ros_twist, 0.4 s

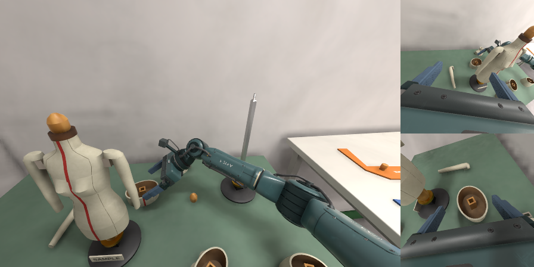R 533 123 802, -4 81 -58, 100 4 -3, 110. L 333 410 1023, 77 -45 -44, -47 -88 8, 110. Base. Head -6 29. Camera 120 -9 1215, 87 -9 -48, -10 -99 0

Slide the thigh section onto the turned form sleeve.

right_twist: {linear: {x: 0.001, y: 0.015, z: -0.020}, angular: {x: 0.02, y: 0.00, z: 0.00}}
right_gripper: {position: 0.110}
left_twist: {linear: {x: 0.000, y: 0.000, z: 0.000}, angular: {x: 0.00, y: 0.00, z: 0.00}}
left_gripper: {position: 0.110}
cmd_vel: {linear: {x: 0.000, y: 0.000}, angular: {z: 0.000}}
head: {pan: 0.00, tilt: 0.00}
